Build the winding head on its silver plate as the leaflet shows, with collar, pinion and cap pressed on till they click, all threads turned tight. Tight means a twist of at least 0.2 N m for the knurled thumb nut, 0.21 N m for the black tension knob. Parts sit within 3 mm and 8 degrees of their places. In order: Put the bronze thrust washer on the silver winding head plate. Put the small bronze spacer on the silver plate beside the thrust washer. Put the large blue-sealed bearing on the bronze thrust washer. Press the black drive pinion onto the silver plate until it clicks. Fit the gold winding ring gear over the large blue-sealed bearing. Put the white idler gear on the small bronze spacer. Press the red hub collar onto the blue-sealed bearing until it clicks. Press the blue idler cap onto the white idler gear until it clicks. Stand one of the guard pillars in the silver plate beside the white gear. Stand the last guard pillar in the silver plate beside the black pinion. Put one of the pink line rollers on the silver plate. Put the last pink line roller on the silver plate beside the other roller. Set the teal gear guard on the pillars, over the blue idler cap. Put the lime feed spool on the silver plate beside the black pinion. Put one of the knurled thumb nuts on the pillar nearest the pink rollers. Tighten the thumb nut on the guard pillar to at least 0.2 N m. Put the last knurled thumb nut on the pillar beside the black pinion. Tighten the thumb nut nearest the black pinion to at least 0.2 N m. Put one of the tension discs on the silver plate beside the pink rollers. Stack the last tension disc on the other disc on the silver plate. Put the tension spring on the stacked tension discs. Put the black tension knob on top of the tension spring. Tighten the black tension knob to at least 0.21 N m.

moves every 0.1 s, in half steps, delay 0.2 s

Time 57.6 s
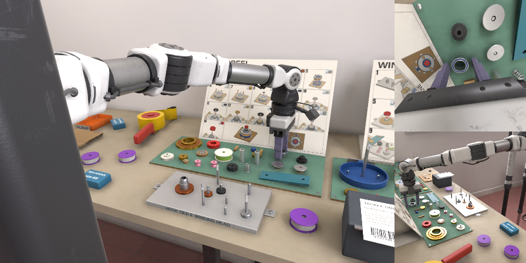C522 R555601445500600501448500414052e480524398

hold
hold
R500500500500500500460
hold
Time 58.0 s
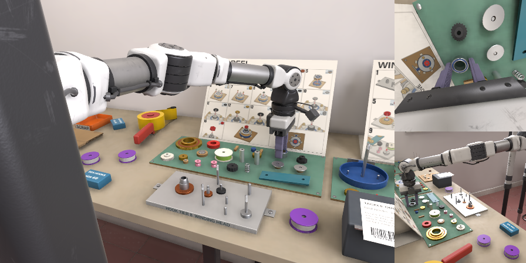C522 R555601445500600501448500414037e480524398

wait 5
R500488500
R498472498500502500500
R485450491500506500500
R467436481500510500500
